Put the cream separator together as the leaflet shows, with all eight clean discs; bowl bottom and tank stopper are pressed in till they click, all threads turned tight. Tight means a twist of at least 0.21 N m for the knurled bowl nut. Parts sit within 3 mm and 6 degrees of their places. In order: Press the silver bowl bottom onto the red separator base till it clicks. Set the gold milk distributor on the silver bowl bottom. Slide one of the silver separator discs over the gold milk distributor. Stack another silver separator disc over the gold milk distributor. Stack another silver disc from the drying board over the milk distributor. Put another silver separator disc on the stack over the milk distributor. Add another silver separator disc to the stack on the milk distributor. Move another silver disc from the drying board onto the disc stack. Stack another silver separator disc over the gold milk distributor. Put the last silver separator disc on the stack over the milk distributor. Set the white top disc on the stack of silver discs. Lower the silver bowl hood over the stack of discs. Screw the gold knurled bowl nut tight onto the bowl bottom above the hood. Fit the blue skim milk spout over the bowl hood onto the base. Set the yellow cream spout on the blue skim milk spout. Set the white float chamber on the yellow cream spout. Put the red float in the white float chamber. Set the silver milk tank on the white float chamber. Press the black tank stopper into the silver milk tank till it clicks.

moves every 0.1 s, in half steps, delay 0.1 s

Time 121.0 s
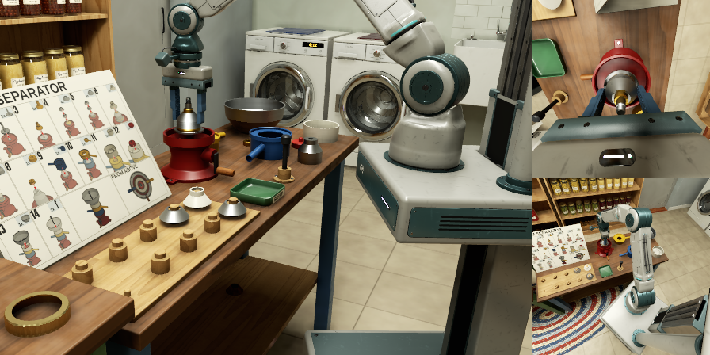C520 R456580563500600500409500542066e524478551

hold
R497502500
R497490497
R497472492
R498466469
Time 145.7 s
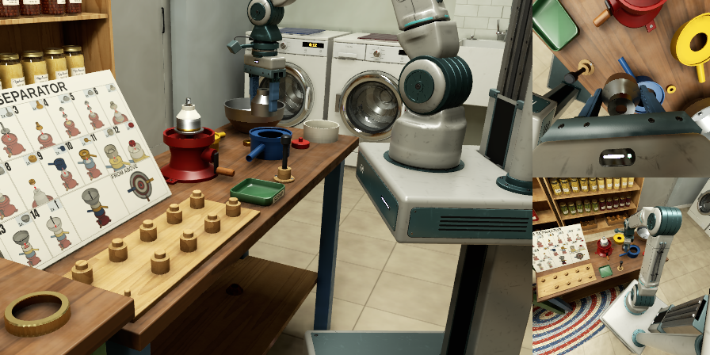C520 R495573579500600500436500577066e550462547

R391454457500480500500
R390452456500480500500
R388454457500480500500
R397464460499480501500
R409478465499482501500
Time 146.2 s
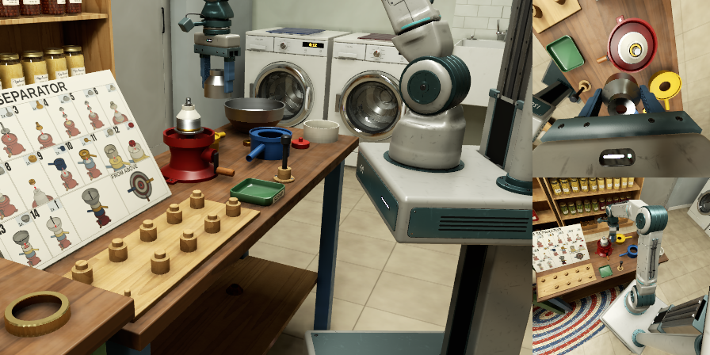C520 R467561568500600500423500564066e538467546

R426494472500486500500
R443504479500490500500
R465508488500494500500
hold
R494502500
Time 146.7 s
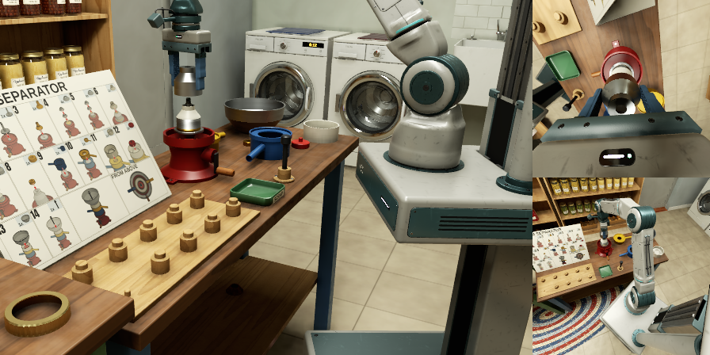C520 R455560563500600500418500557066e530472546

hold
R497502500
R497512500
R497528500
R497550500
R497566500
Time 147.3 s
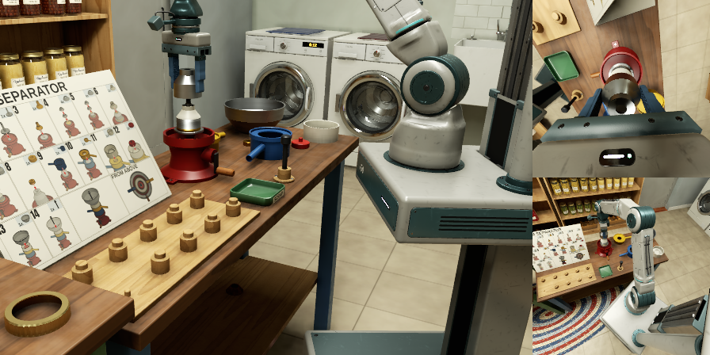C520 R455564563500600500418500557066e528473547

R497574500
R497572500
R497558500
R499538499
R497518500
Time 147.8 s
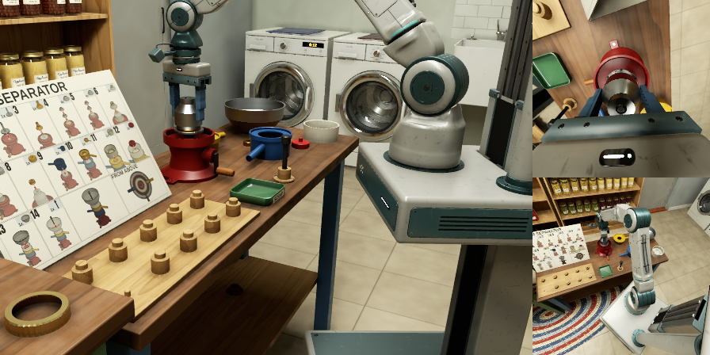C520 R455580563500600500418500557066e523478549

R497508500
hold
hold
R497504500500500500500
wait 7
R497504500500500500520
hold
